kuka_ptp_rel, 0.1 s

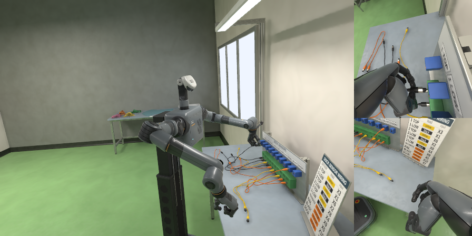R joints 15 106 -39 106 123 -47 -16, 424 -450 194, -38 17 -91, 89 34 -31, 12, tips 18 26 107, 26 66 109, 6 44 75, -13 40 67. L joints -11 72 -2 112 61 -87 166, 456 504 168, 52 -20 -83, 66 -51 55, 0, tips 15 -34 108, 25 -56 109, 6 -45 63, -14 -43 57. Torso joints 811. Base. Camera 686 -1325 849, -46 86 -22, 89 45 -9

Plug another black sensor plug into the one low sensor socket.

R: GRIP(12.5)
L: PTP_REL {A1 0.88, A2 -0.12, A3 -0.61, A4 -0.67, A5 -0.04, A6 -0.04, A7 -0.21}
